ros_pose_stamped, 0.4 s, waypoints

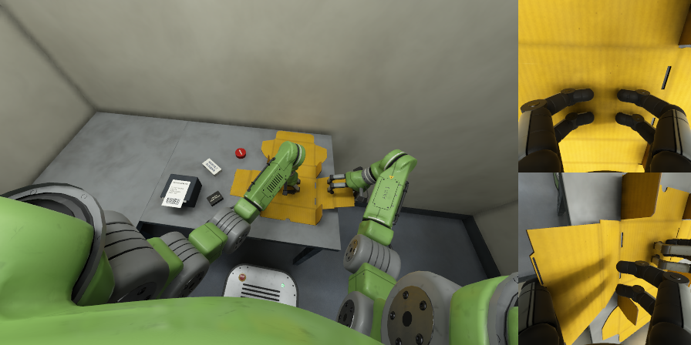R 492 -235 48, 0 47 -88, -1 88 47, 33, tips 18 -26 132, 18 23 130, -18 23 130, -18 -26 132. L 492 -28 0, 1 0 -100, -1 100 0, 29, tips 18 23 130, 18 -22 130, -18 -22 130, -18 23 130. Base. Head 10 58. Camera 97 9 744, 52 9 -85, 17 -98 0
right_pose: {position: {x: 0.4924, y: -0.2346, z: 0.0479}, orientation: {x: -0.003, y: 0.971, z: 0.240, w: 0.003}}
right_gripper: {position: 0.0329}
right_thumb: {thumb_x: 0.0184, thumb_y: -0.0260, thumb_z: 0.1315}
right_index: {index_x: 0.0184, index_y: 0.0229, index_z: 0.1304}
right_middle: {middle_x: -0.0184, middle_y: 0.0229, middle_z: 0.1305}
right_ring: {ring_x: -0.0184, ring_y: -0.0259, ring_z: 0.1315}
left_pose: {position: {x: 0.4920, y: -0.0278, z: -0.0004}, orientation: {x: -0.005, y: 1.000, z: 0.000, w: 0.005}}
left_gripper: {position: 0.0289}
left_thumb: {thumb_x: 0.0184, thumb_y: 0.0231, thumb_z: 0.1298}
left_index: {index_x: 0.0184, index_y: -0.0218, index_z: 0.1296}
left_middle: {middle_x: -0.0184, middle_y: -0.0220, middle_z: 0.1299}
left_ring: {ring_x: -0.0184, ring_y: 0.0233, ring_z: 0.1300}
base: {forward: 0.0000, left: 0.0000, turn_left: 0.000}
head: {pan: 0.176, tilt: 1.011}

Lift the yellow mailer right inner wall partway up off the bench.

right_pose: {position: {x: 0.4920, y: -0.1813, z: 0.0800}, orientation: {x: 0.000, y: 0.981, z: 0.194, w: -0.014}}
right_gripper: {position: 0.0291}
right_thumb: {thumb_x: 0.0184, thumb_y: -0.0219, thumb_z: 0.1304}
right_index: {index_x: 0.0184, index_y: 0.0228, index_z: 0.1304}
right_middle: {middle_x: -0.0184, middle_y: 0.0228, middle_z: 0.1304}
right_ring: {ring_x: -0.0184, ring_y: -0.0216, ring_z: 0.1303}
left_pose: {position: {x: 0.4911, y: -0.0263, z: -0.0085}, orientation: {x: -0.005, y: 1.000, z: 0.000, w: 0.002}}
left_gripper: {position: 0.0329}
left_thumb: {thumb_x: 0.0184, thumb_y: 0.0238, thumb_z: 0.1321}
left_index: {index_x: 0.0184, index_y: -0.0249, index_z: 0.1326}
left_middle: {middle_x: -0.0184, middle_y: -0.0239, middle_z: 0.1318}
left_ring: {ring_x: -0.0184, ring_y: 0.0230, ring_z: 0.1316}
base: {forward: -0.0002, left: 0.0001, turn_left: 0.001}
head: {pan: 0.174, tilt: 1.010}
